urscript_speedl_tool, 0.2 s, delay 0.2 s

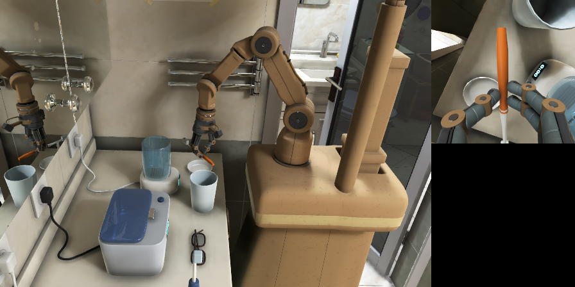R -12 635 1038, -5 100 -6, -81 -8 -58, 6, tips 0 -10 122, 10 11 122, -10 10 123. Camera 1608, 3 50 87, 100 -5 0

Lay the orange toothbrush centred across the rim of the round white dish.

speedl(in_tool([-0.062, -0.080, 0.097, 0.03, 0.03, -0.13]), a=5)
rq_move(255)
set_thumb([0.000, 0.000, 0.000])
set_index([0.000, 0.000, 0.000])
set_middle([0.000, 0.000, 0.000])
